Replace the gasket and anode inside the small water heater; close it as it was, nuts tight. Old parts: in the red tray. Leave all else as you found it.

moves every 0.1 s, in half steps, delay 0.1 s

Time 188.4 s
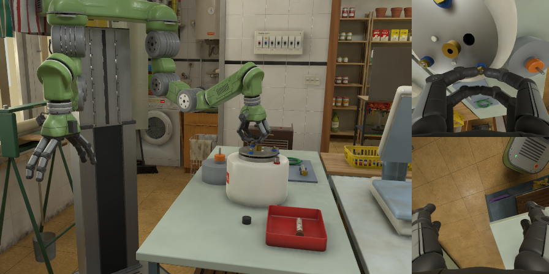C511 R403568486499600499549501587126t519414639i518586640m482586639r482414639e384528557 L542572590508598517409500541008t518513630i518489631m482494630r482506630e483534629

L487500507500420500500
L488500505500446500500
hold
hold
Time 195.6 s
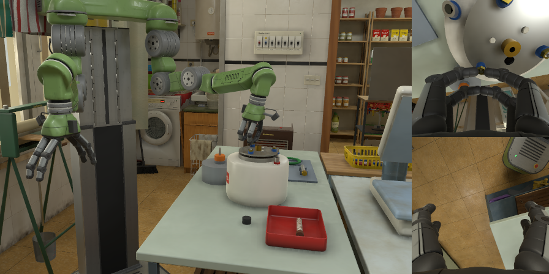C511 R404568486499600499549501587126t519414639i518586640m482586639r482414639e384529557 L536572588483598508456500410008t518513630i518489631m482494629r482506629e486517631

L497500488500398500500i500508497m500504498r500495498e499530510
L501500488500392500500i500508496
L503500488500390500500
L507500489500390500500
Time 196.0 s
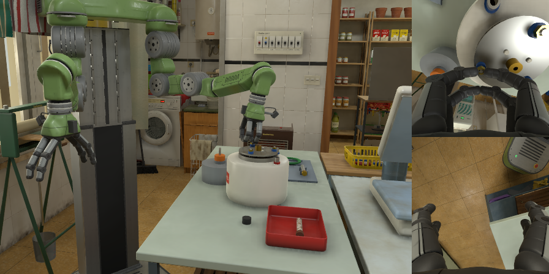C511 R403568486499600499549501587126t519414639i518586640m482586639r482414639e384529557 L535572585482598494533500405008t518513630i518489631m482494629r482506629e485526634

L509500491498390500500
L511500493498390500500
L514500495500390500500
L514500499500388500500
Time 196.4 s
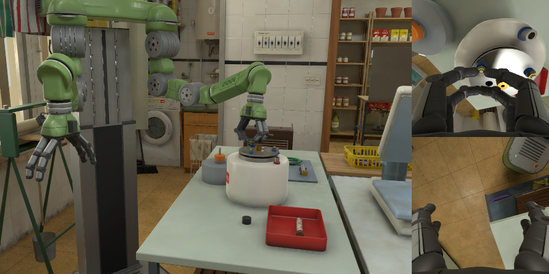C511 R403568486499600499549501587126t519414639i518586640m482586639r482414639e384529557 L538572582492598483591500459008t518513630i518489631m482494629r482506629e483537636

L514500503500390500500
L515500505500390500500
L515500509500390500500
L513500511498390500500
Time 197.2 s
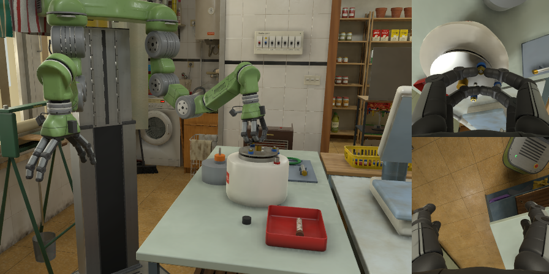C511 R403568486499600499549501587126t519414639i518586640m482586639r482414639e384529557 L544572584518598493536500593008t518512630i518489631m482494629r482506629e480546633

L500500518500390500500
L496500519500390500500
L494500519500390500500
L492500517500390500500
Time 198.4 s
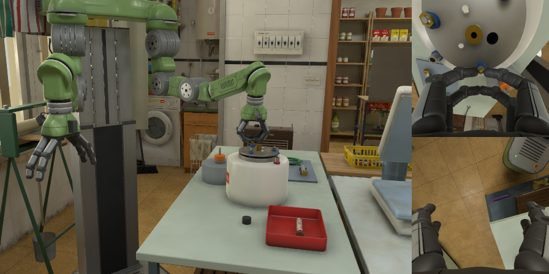C511 R404568486499600499549501587126t519414639i518586640m482586639r482414639e384529557 L540572590498598519400500491007t518512631i518489631m482494629r482506629e484527629

hold
L498498502500500500500
hold
hold
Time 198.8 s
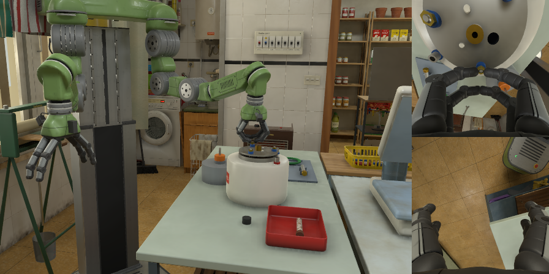C511 R403568486499600499549501587126t519414639i518586640m482586639r482414639e384529557 L540572590498598519401500490007t518512631i518489631m482494629r482506629e484527629

hold
L498498502500500500500
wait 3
Lm500503498r500497498
Lt500499499i500503498m500501499r500499499
Lt500501500i500499500m500499500r500501500
Lm500498500r500502500
Lt500502500i500498500m500497500r500503500
Lt500503500i500497500m500497500r500503500
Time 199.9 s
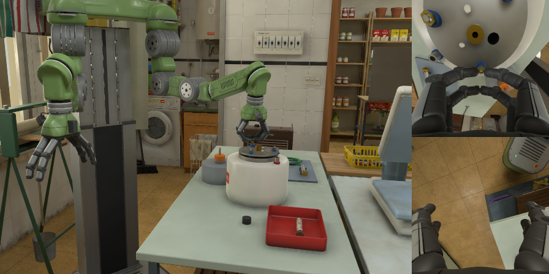C511 R403568486499600499549501587126t519414639i518586640m482586639r482414639e384529557 L540572590498598519401500490009t518513631i518489631m482492630r482508630e484527629

Lt500505500i500495500m500495500r500505500
Lt500505500i500494500m500492501r500508501
Lt500502500r500508501
Lm500495501
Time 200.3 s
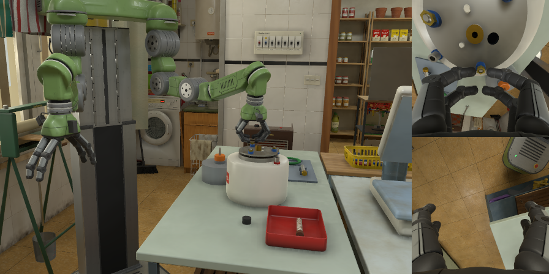C511 R403568486499600499549501587126t519414639i518586640m482586639r482414639e384529557 L540572590498598519401500490019t518518631i518483631m482486630r482514630e484527629

Lm500497500
hold
L498500502500502500500
L500500502500520500500
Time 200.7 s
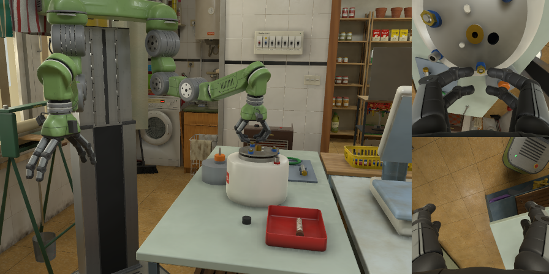C511 R403568486499600499549501587126t519414639i518586640m482586639r482414639e384529557 L540572590498598519401500490021t518518631i518482631m482482630r482518631e484527629

L504502504500544500500
L506500501498572500500
L510500499500594500500
L512498497500606500500
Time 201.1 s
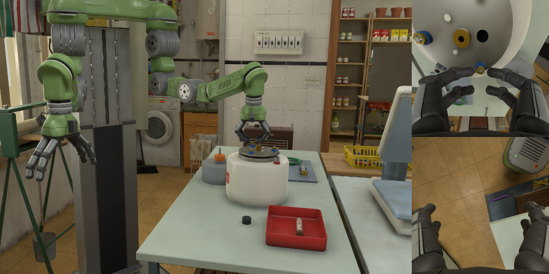C511 R404568486499600499549501587126t519414639i518586640m482586639r482414639e384529557 L541572590507598518408500538021t518518631i518482631m482482630r482518631e482529630

L511498493500610500500e483506514
L509498491500610500500e484504516
Re502502498 L505500489500610500500e484502518
L503500488500610500500
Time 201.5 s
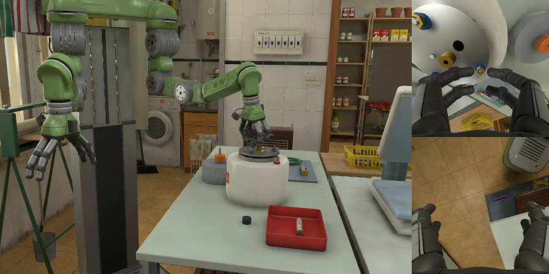C511 R403568486499600499549501587126t519414639i518586640m482586639r482414639e384529557 L544572588517598509455500589021t518518631i518482631m482482630r482518631e479530633

L501498488500610500500
L499498488500610500500
L495498488500608500500
L491500491500610500500
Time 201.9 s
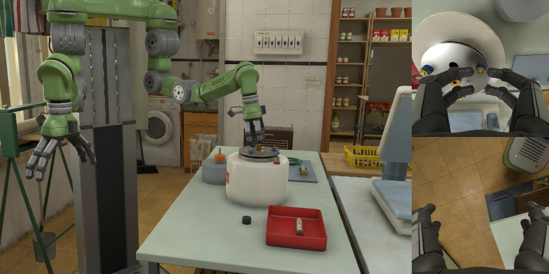C511 R403568486499600499549501587126t519414639i518586640m482586639r482414639e384529557 L544572585518598494534500594021t518518631i518482631m482482630r482518631e476531637

L489498491498610500500
L487500493500610500500
L487500495500610500500
L486498497500610500500
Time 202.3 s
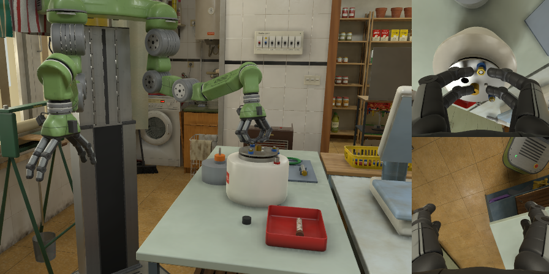C511 R403568486499600499549501587126t519414639i518586640m482586639r482414639e384529557 L541572582506598482595500530021t518518631i518482631m482482630r482518631e478528639

L484498502500610500500
L484498504500610500500e521482490
L485500508500610500500
L487498511500612500500
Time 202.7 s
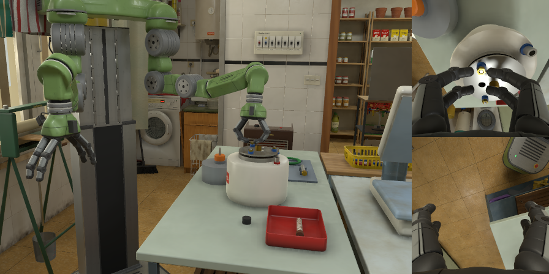C511 R403568486499600499549501587126t519414639i518586640m482586639r482414639e384529557 L538572582492598483592500461021t518518631i518482631m482482630r482518631e480524638

L489498513500610500500e520474484
L491498513500610500500
L493498515500612500500e516482480
L496496517500610500500e514490482
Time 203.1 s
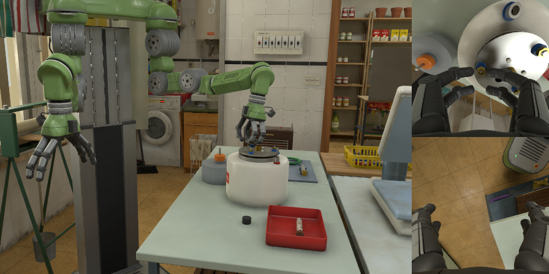C511 R404568486499600499549501587126t519414639i518586640m482586639r482414639e384529557 L536572585482598496524500403021t518518631i518482631m482482630r482518631e485518634

L498500516500608500500e508492483
L501498514498596500500e505490485
L501500512500578500500e503498490
L501498508500548500500e501502492
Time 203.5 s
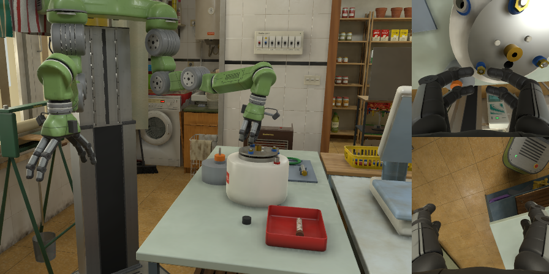C511 R404568486499600499549501587126t519414639i518586640m482586639r482414639e384529557 L536572588483598508457500410021t518518631i518482631m482482630r482518631e486516631

L498498504500520500500
hold
hold
Lt500497500i500502500m500501500r500498500
Lt500494500i500505500m500505500r500495500
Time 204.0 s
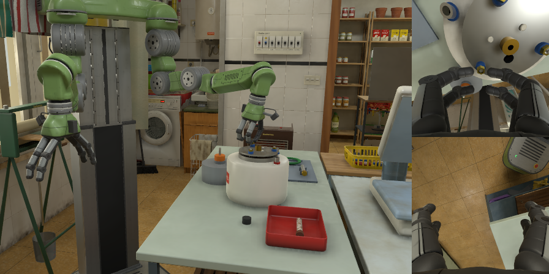C511 R403568486499600499549501587126t519414639i518586640m482586639r482414639e384529557 L536572588484598510449500414020t518518631i518482631m482482630r482518631e486516631

Li500505500r500495500
Lt500496500i500505500m500505500r500495500
Lt500502500i500506500m500505500r500495500
Li500505500m500505500r500495500
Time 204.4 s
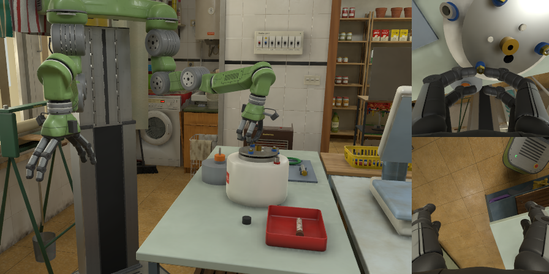C511 R403568486499600499549501587126t519414639i518586640m482586639r482414639e384529557 L536572588484598510449500414010t518513631i518487631m482487630r482513631e486516631

Li500501499m500505500r500495500
Lm500505500r500495500
Li500499499m500505500r500495500
Lt500498499i500503499m500501499r500499499
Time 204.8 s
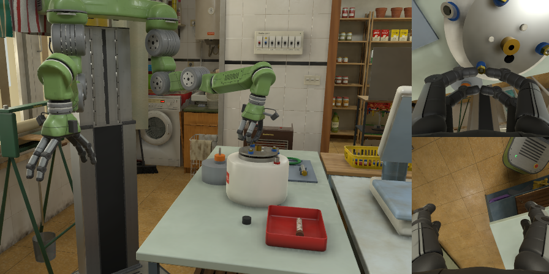C511 R404568486499600499549501587126t519414639i518586640m482586639r482414639e384529557 L536572589484598510449500414011t518515631i518488631m482493631r482507631e486516631

Lt500496498i500507497m500503497r500496497
Lt500496498m500504496r500496496
Lt500496499i500507497r500495497
Li500507497m500505498
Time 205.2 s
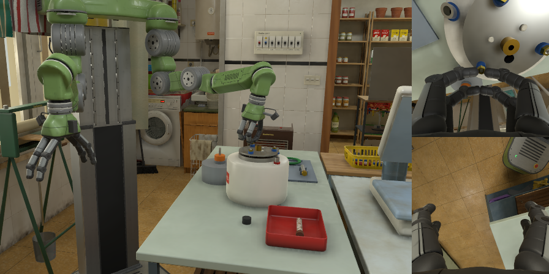C511 R404568486499600499549501587126t519414639i518586640m482586639r482414639e384529557 L536572589484598510449500414008t518513630i518489630m482493629r482506630e486516631

L498500500500498500500t500496498i500508496
L498500498500482500500i500508496
L496500496500460500500r500495497
L495500492500430500500
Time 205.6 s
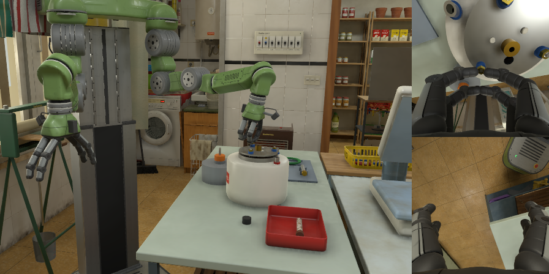C511 R403568486499600499549501587126t519414639i518586640m482586639r482414639e384529557 L536572588483598508458500409008t518512630i518489631m482494630r482506630e486517631

L497500488500406500500e501526510
L499500488500394500500
L503500488498390500500
L505500487498388500500
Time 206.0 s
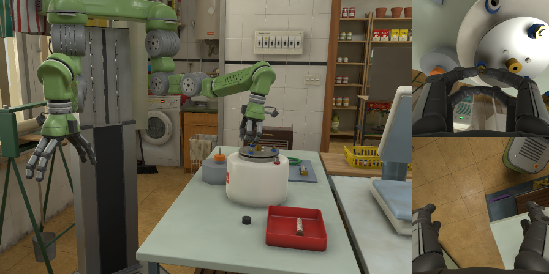C511 R403568486499600499549501587126t519414639i518586640m482586639r482414639e384529557 L535572585483598493535500406008t518513630i518489631m482494630r482506630e485525634

L509500489500390500500
L511500493500390500500
L514500495500390500500
L514502499500390500500
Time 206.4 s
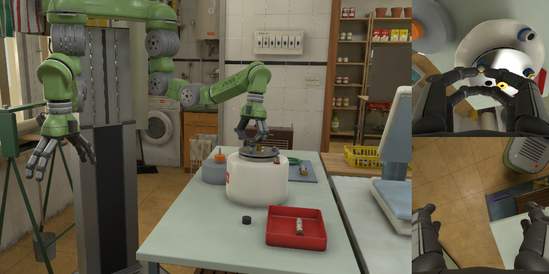C511 R403568486499600499549501587126t519414639i518586640m482586639r482414639e384529557 L538572582493598483592500461008t518513630i518489631m482494630r482506630e483536635

L516502500498390500500
L517502504498388500500
L515500509500390500500
L513502511500390500500
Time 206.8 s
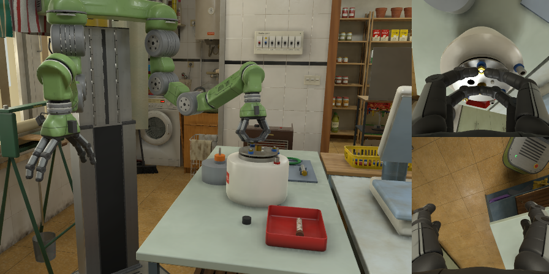C511 R403568486499600499549501587126t519414639i518586640m482586639r482414639e384529557 L541572582508598483592500540008t518513630i518489631m482494630r482506630e481543635

L511502513500388500500
L510502515500388500500
L508502517500390500500
L504502518500390500500
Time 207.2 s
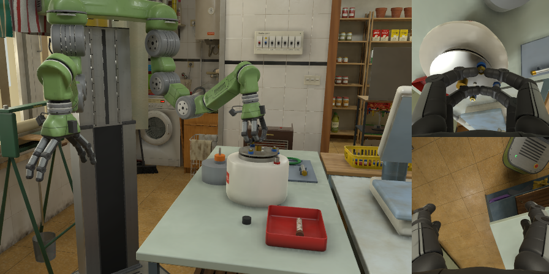C511 R403568486499600499549501587126t519414639i518586640m482586639r482414639e384529557 L544572584517598492543500590008t518513630i518489631m482494630r482506630e481546634

L502502520500390500500
L498502520500390500500
L494502519500390500500
L492500517500390500500
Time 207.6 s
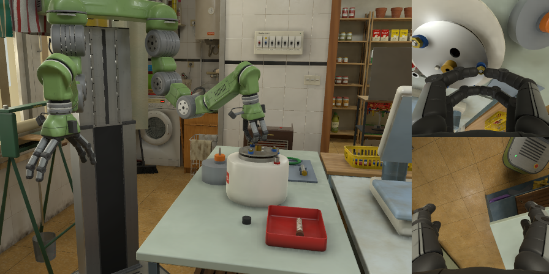C511 R403568486499600499549501587126t519414639i518586640m482586639r482414639e384529557 L544572587518598506464501593008t518512630i518489631m482494630r482506630e481545631

L489496515500390502500
L487492513500390502500
L485488512502390500500
L485486508502404500500
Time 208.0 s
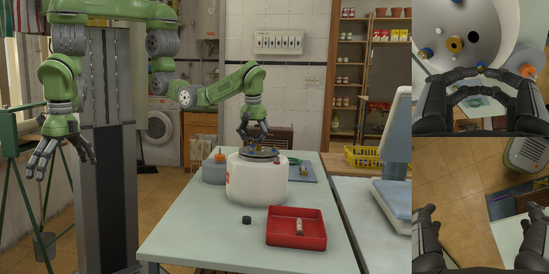C511 R404568486499600499549501587126t519414639i518586640m482586639r482414639e384529557 L541571590505598518404500528008t518512630i518489631m482494630r482506630e483531629

L486484505500424500500
L492488503500454498500
L496494502500482498500
Lt500497499m500504498r500496498
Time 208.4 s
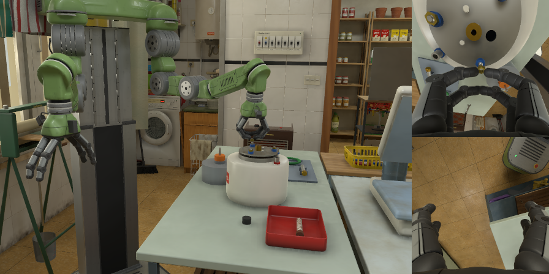C511 R403568486499600499549501587126t519414639i518586640m482586639r482414639e384529557 L539569591499598519400500491007t518513630i518489631m482494630r482506630e484525629

Lt500498500i500505498m500502499r500498499
hold
L510496497498516500500i500504498
L523496492498538500500t500497498m500502499e515494488
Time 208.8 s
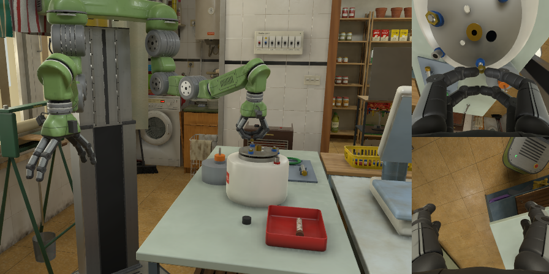C511 R403568486499600499549501587126t519414639i518586640m482586639r482414639e384529557 L540568590499598519400500495007t518514631i518490631m482494630r482506630e485525629

L539496488500560500500e517492486
L549498485500576500500
L549500485500578500500
L547498487498572500500i500505497m500503498r500496498
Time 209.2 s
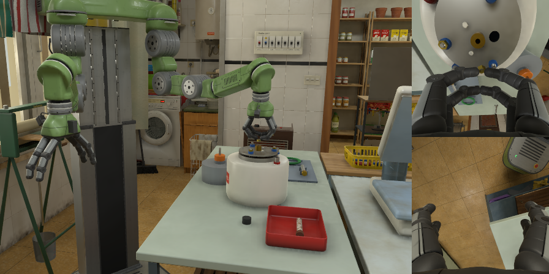C511 R404568486499600499549501587126t519414639i518586640m482586639r482414639e384529557 L550568587508598517410499544007t518513631i518490631m482493630r482506630e488524626

L535506490498554498500t500496497m500504498
L520518496498534498500i500506497r500495498
L508524499500516498500i500505497r500496498
L502524502t501497498i500503498m500502499r500498499
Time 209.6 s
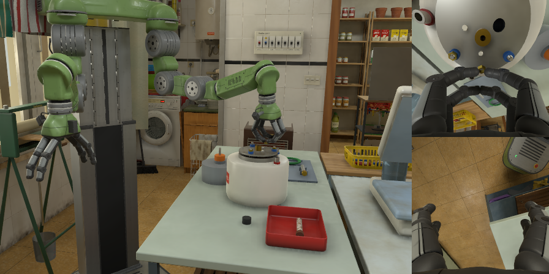C511 R404568486499600499549501587126t519414639i518586640m482586639r482414639e384529557 L555571585512598514426500567007t518513631i518490631m482494630r482506630e490525626

L498516502
L498506502
hold
hold
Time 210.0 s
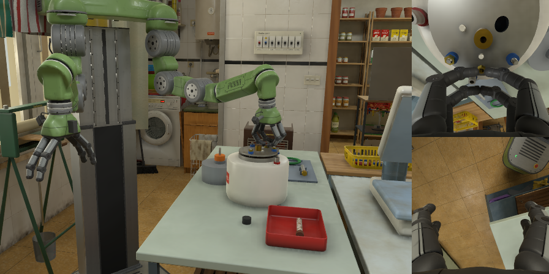C511 R404568486499600499549501587126t519414639i518586640m482586639r482414639e384529557 L556574585513598514427500568007t519513630i518490631m482493630r482506630e490528626

Lt500498499m500502499r500498499
Lt500499500i500501500m500501500r500499500
Lt500501500i500499500m500499500r500501500
hold
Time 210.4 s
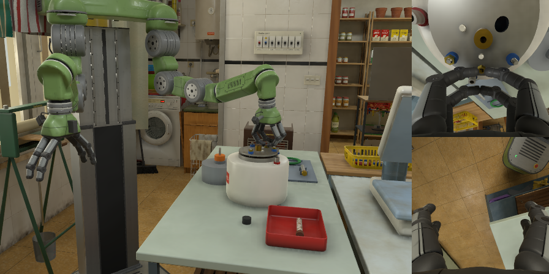C511 R404568486499600499549501587126t519414639i518586640m482586639r482414639e384529557 L556574585513598514426500568008t519513631i518490631m482493630r482507631e490528626

Lt500502500i500498500m500498500r500502500
Lt500506500i500494500m500491500r500509500
Lt500506500i500492500m500489500r500511500
Lt500504500r500510500
